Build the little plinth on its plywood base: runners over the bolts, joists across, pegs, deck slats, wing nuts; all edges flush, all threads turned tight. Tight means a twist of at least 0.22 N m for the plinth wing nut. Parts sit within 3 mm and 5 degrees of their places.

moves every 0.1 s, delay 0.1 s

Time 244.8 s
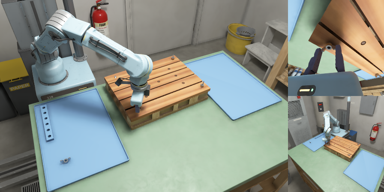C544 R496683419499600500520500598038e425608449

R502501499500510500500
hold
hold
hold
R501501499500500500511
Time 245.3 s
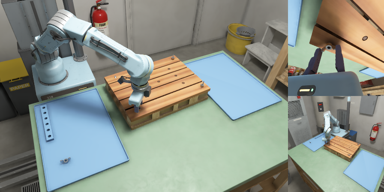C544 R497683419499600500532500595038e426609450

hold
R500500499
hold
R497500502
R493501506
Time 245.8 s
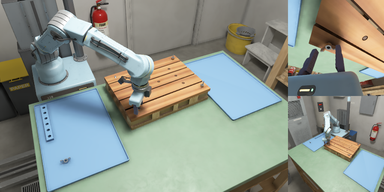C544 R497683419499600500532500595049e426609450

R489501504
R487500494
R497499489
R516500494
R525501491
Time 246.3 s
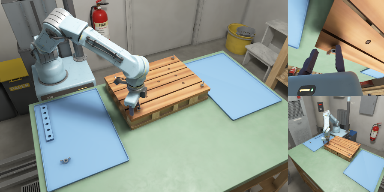C544 R494684418499600500532500595049e423607450

R521501480
R504501475
R485501478
R474500490
R471500506e474477500
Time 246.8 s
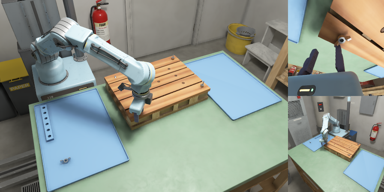C544 R496684408499600500532500595049e428614446

R481500520e481479505
R497500527e494486510
R515500522e509499509
R527500511e520513504
R528500494500500500500
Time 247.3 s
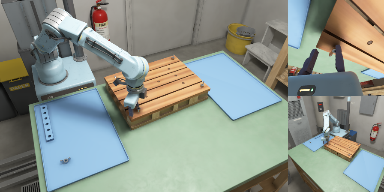C544 R494684418499600500532500595049e422607449

R520501480
R502501474
R484501478
R474500491
R472500507
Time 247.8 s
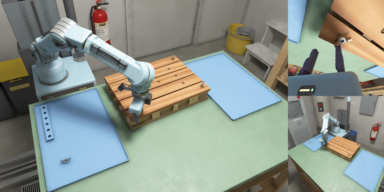C544 R498684409499600500532500595049e428614446

R482500520
R498500527
R515500521
R527500509
R527500493
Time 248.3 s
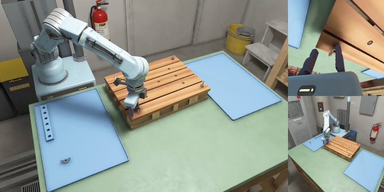C544 R494684417499600500532501595049e423607449

R519501479
R502501474
R484501479
R473500492
R471500508
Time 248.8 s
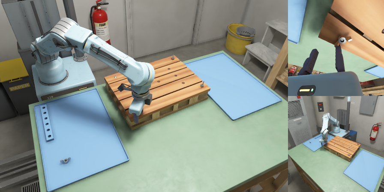C544 R496685409499600500532500595049e428614446

R483500521e482480505
R499500527
R516500520
R527500509
R527500493
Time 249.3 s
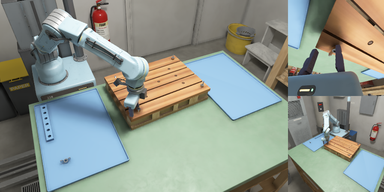C544 R494685417499600500532501595049e422607449

R518501479
R501501474
R483501479
R473500492
R472500509
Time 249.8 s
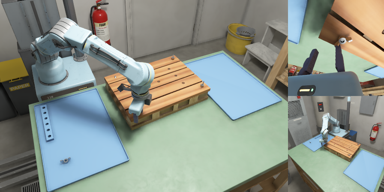C544 R496685408499600500532500595049e427614446

R483500522
R500500527
R517500520
R528500507
R527500491
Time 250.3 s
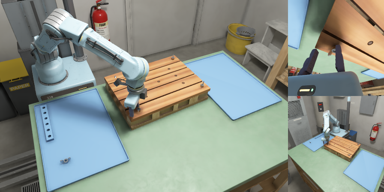C544 R494685417499600499532501595049e423607449

R518501479
R500501475
R482501480
R474500493
R476500510
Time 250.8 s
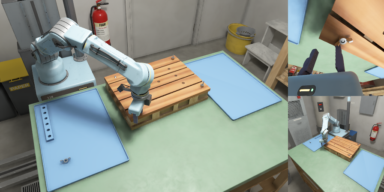C544 R496685408499600500532500595049e427614446

R484500517
R492499511
R498496503e496498499
R501491498
R508490503
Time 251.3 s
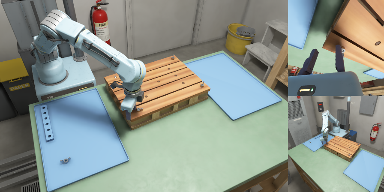C544 R490684413499600500532500595049e421607447

R519495514
R521499517
R511500509
hold
hold
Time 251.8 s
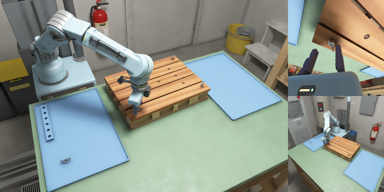C544 R497682418499600500532500595049e425609450

hold
R500505500500498500480
R500511499500495499500
R499514498
R499512497500499500460
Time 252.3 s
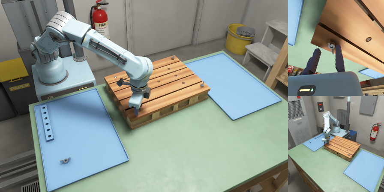C544 R497685417500600500528500596035e425609449

R499508498
hold
R500502500
R500502500500502500500
R501502500500510500500
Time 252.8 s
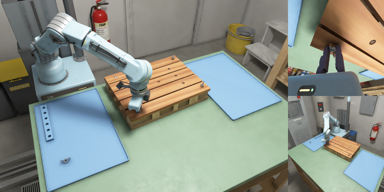C544 R496687416500600500528500596016e425610448

R501502499500521500500
R502502499500534500500
R503502498500543500500
R503502498501548500500
R502502497501550500500
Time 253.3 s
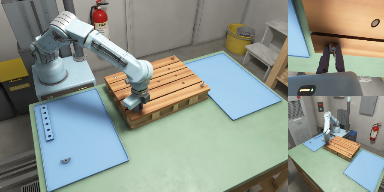C544 R497687416500600500575500566016e428610450

R502502497500550500500
R501502497500547500500e506501505
R501502498500536500500
R501502499500526500500
R500502499501527500500
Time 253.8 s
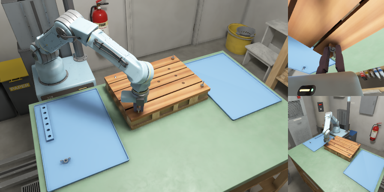C544 R497687414500600500600500498016e431610454

R500502498501533500500
R500502498500536500500
R500502498500537500500
R499502498500538500500
R499501498500538500500
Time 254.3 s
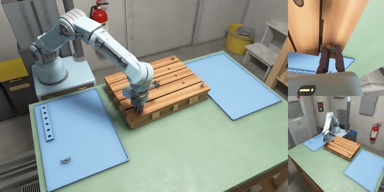C544 R497687413499600500577501436016e434610457

R499501498500537500500
R499501499500535500500
R499501499500530500500
R499501499500522500500
R500501499500513500500e499499500
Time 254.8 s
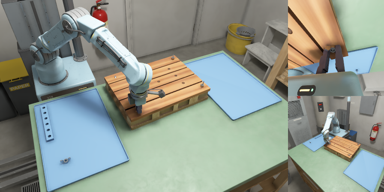C544 R496688413499600501529501404016e436610461

hold
hold
hold
R501501500500502500513
hold
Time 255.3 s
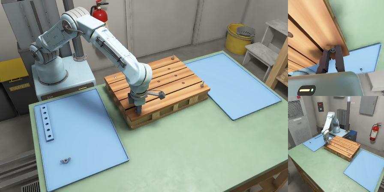C544 R496688413500600501523501403016e436609460

hold
hold
R500497499
R500493497
R499488496
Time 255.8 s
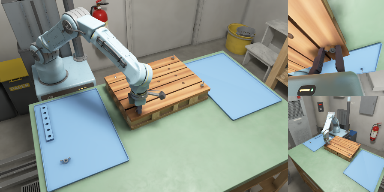C544 R496687412500600501521501402029e436610460

R498483497
R493484494
R484492488500499500500
R474499481500498500500
R466500475500497500500
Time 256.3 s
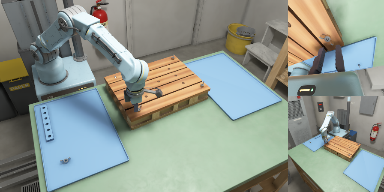C544 R491681408500600501522501402029e433607460

R460500471500497500500
R457500469500497500500
R459500470500497500500
R458500470500497500500
R458500469500497500500
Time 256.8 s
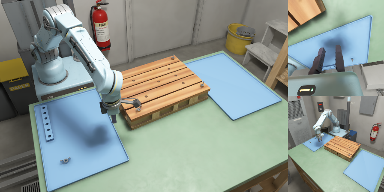C544 R472681394500600500527500404029e422603453

R459500470500496500500
R460500470500496501500
R459500470500497501500e478503483
R459500470500497500500
R458501470500497500500
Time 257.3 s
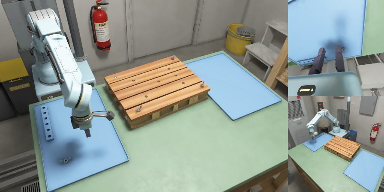C544 R446681376499600501534501406029e410603444

R462505472500497500500
R464512474500497500500
R473520480
R483528488
R493528494
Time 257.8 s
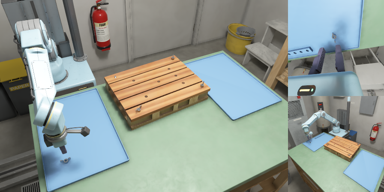C544 R428687362500600501538501408029e401608435

R498523498
R499514500
hold
R500501500
R500500500500499500500
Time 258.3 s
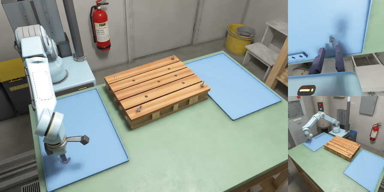C544 R427696362500600501538501408029e401612432

hold
hold
R500506500
R500513499499500500500
R500518500
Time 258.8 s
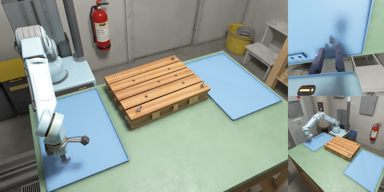C544 R427697362500600501539501408029e401612431

R500519501
R500516502
R499511503500500500484
hold
hold
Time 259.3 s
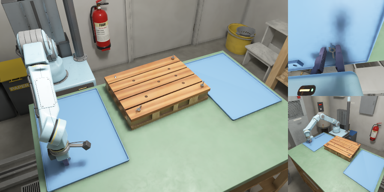C544 R426706362500600500539500408020e402615430

R500500500
R500499500
R500492500500500500495
R500481500
R500466500
R500456502500498500500
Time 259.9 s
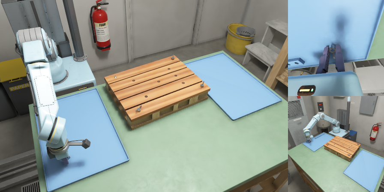C544 R426702362500600500539500408016e402613431

R503454509500489500500e491479515
R506461517500479500500
R508476524501471500500
R510491528501466500500
R510499529500465500500
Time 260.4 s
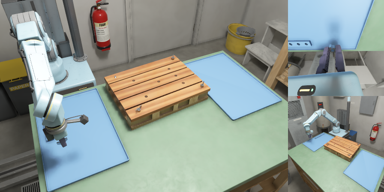C544 R428682368500600499559500419016e398602439

R510500530500465500500
R510500530500465500500
R510501529500464501500
R510500528500465501500
R510500530500464500500
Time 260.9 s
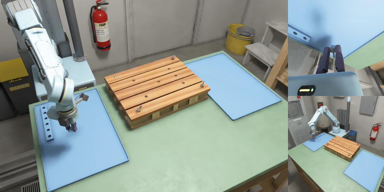C544 R434681384500600500596500474016e394594447

R510499530501464500500
R510499530501464500500
R510500530500464500500e492492508
R510500529500464500500
R510500529500464500500
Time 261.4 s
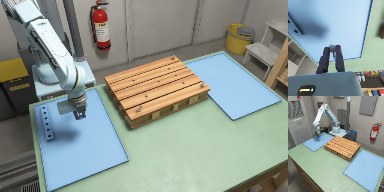C544 R440681402500600500588500547016e391589453

R510501529500465500500
R510500530500464500500
R510499530501464500500
R510500529501464500500
R510500528500465499500
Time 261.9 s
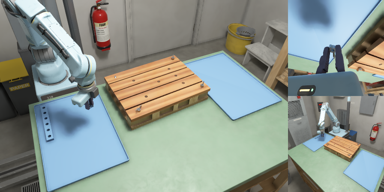C544 R446681418500600500538500593016e390586457

R510500530500464499500
R510500530500465500500
R511500529500464500500
R511500530500463500500
R509500530500464500500e499500500
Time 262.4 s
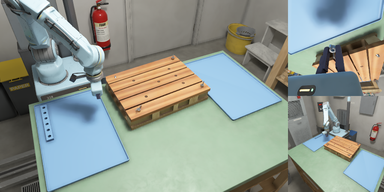C544 R451681434500600500471500596016e389584461

R510500529501465500500
R510500529501465500500
R510500529500465500500
R509500529500464500500
R510500529500464500500
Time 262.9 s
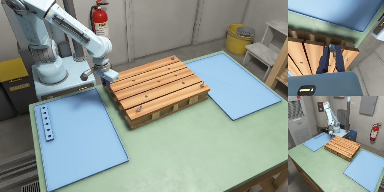C544 R457681450500600500417500556016e390584461

R510500529500465500500
R510500529501465500500
R509500527501467500500
R509501525500470499500
R506505518500479499500
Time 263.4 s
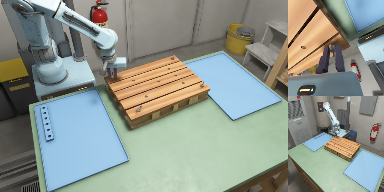C544 R462681466500600501400500492016e394586460

R503509510501488500500
R501506503501495500500
hold
R500500500
hold
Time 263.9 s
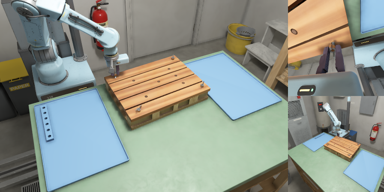C544 R464684471500600501405501470016e397588458

hold
R500501499
R501503498501500501500
R501503499
R500502500500500500500
R499502501
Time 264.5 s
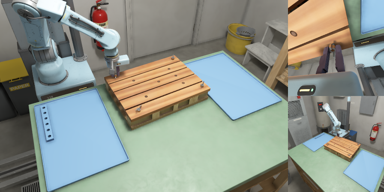C544 R464685470500600502405500470016e398589457

R500504500
hold
R500502500500501500500
R500501500500508500500
R500501501500516500500
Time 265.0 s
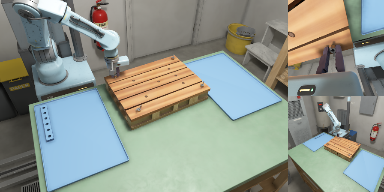C544 R464686471500600502405500470016e398589456

R500501502500526500500e502497507
R500501502500533500500
R501501502500536500500
R501501502500537501500
R501501502500537501500
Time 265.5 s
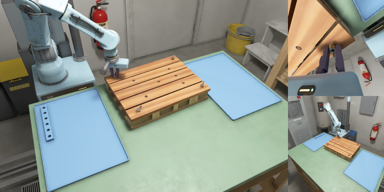C544 R464686472500600502402500519016e399586461

R501501502500537501500
R502501502499537501500
R502501502499537501500
R502501502500537500500
R503501501500536500500
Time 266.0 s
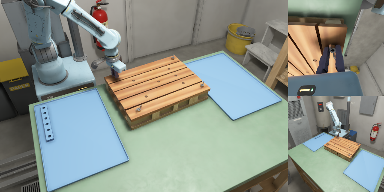C544 R464686473500600501433499574016e402583469

R503501501500536501500
R503500501500535501500
R502500500500529500500
R502500500500521500500
R501500500500511500500
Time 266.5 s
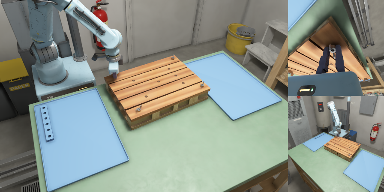C544 R466686473500600501498499600016e404582475

hold
hold
R500500500500500500528
hold
hold
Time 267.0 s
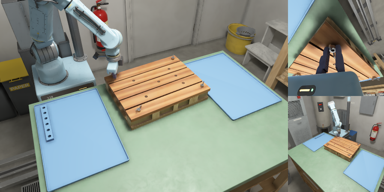C544 R466686473500600501508499600017e404582476

hold
hold
hold
R500499500
R502495501
R505492501
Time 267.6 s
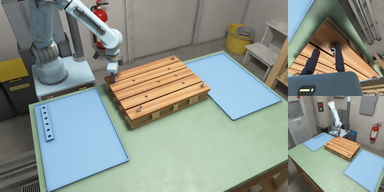C544 R466686473500600501508499600044e404581476

R512494494
R516497485
R506500478
R491500477e491501489
R478500486
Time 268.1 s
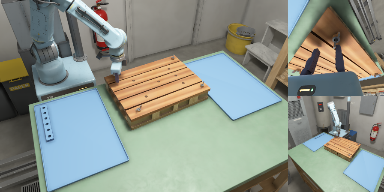C544 R471684469500600501507499600044e406583473

R472500499
R477500514
R488500523
R505501524
R518500519
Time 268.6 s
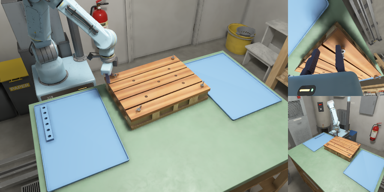C544 R460684468501600501508499600044e398579477

R527500505
R527500492
R517501480
R501501475
R486500479
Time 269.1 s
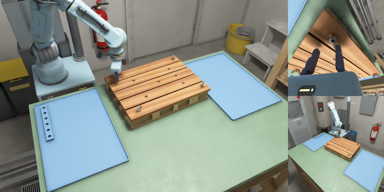C544 R471684472500600501507499600044e406583473

R475500488
R473500503
R478500516
R492500523
R507500524
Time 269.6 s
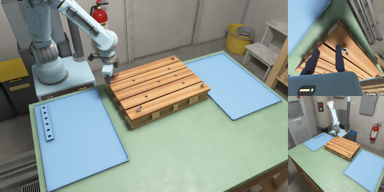C544 R461684468501600501508499600044e399580476

R522501515
R528500503
R525500489
R514500479
R498500475
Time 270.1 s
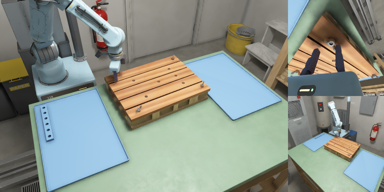C544 R470684472500600501508499600044e406582475

R484501479
R474501492
R472500506
R481500518
R495500525
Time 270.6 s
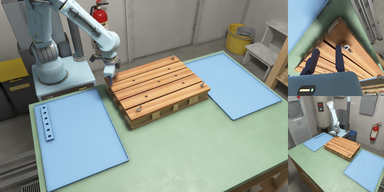C544 R464684465500600501508499600044e400581474

R512501523
R523500514
R527500499
R523500486
R510500478
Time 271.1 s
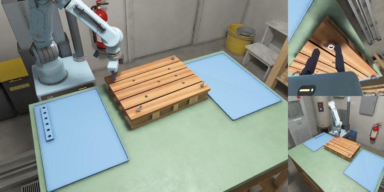C544 R467684474500600501508499600044e405582476

R495500475e494503486
R481501482e485497493
R473501494
R475500510
R483500521
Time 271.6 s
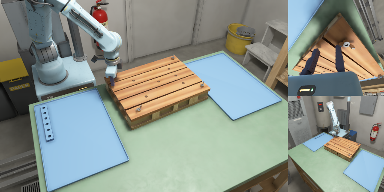C544 R464685465501600501508499600044e401582472

R499500525
R514500522
R524501509
R528500497
R521500484
